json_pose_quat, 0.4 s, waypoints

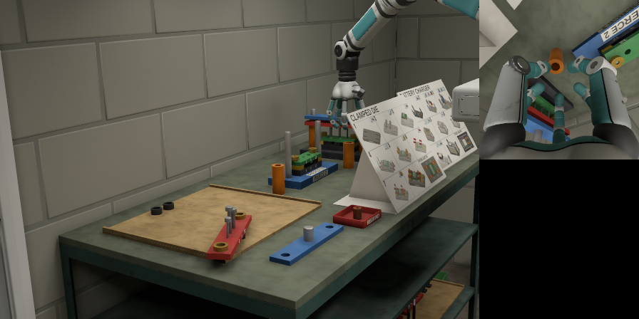R 671 -294 159, 1 0 -100, 100 0 1, 52, tips 0 -34 147, 32 -11 147, 20 28 147, -20 28 147, -33 -11 147. Base. Camera -247 1588 544, 58 -78 -23, -81 -58 -4
{"arm": {"position": [0.671, -0.294, 0.159], "rotation": [0.003, 0.708, 0.706, 0.002], "gripper": 0.052, "thumb": [0.000, -0.034, 0.147], "index": [0.032, -0.011, 0.147], "middle": [0.020, 0.028, 0.147], "ring": [-0.020, 0.028, 0.147], "little": [-0.033, -0.011, 0.147]}, "base": [0.000, 0.000, 0.000]}

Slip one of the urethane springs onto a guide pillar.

{"arm": {"position": [0.668, -0.302, 0.099], "rotation": [0.001, 0.706, 0.708, 0.000], "index": [0.033, -0.011, 0.147], "middle": [0.020, 0.027, 0.147], "ring": [-0.019, 0.027, 0.147]}}
